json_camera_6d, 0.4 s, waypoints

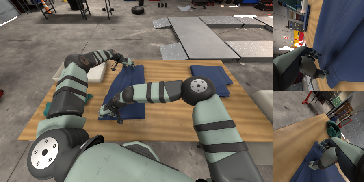R -167 150 561, -1 58 81, -100 -1 0, 53, tips 13 7 104, 18 71 105, 3 72 105, -11 72 102. L -65 -205 804, 4 17 99, -100 0 4, 52, tips 12 -7 104, 18 -72 105, 3 -72 105, -11 -72 102. Base. Head 20 55. Camera 1372, 0 -57 -82
{"right": {"position": [-0.167, 0.150, 0.561], "rotation": [-0.009, 0.815, -0.579, -1.000, -0.012, -0.001], "gripper": 0.053, "thumb": [0.013, 0.007, 0.104], "index": [0.018, 0.071, 0.105], "middle": [0.003, 0.072, 0.105], "ring": [-0.011, 0.072, 0.102]}, "left": {"position": [-0.065, -0.205, 0.804], "rotation": [-0.002, 0.986, -0.167, -0.999, 0.005, 0.038], "gripper": 0.052, "thumb": [0.012, -0.007, 0.104], "index": [0.018, -0.072, 0.105], "middle": [0.003, -0.072, 0.105], "ring": [-0.011, -0.072, 0.102]}, "base": [0.000, 0.000, 0.000], "head": [0.349, 0.959]}

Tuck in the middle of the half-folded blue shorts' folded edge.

{"right": {"position": [-0.200, 0.151, 0.563], "rotation": [-0.008, 0.814, -0.580, -0.999, -0.027, -0.024], "gripper": 0.052, "thumb": [0.013, 0.006, 0.104], "index": [0.018, 0.072, 0.105], "middle": [0.003, 0.072, 0.105], "ring": [-0.011, 0.072, 0.102]}, "left": {"position": [-0.095, -0.203, 0.806], "rotation": [-0.001, 0.986, -0.167, -0.999, 0.005, 0.039], "gripper": 0.053, "thumb": [0.013, -0.006, 0.104], "index": [0.018, -0.072, 0.105], "middle": [0.003, -0.072, 0.105], "ring": [-0.011, -0.072, 0.102]}, "base": [0.000, 0.000, 0.000], "head": [0.346, 0.959]}
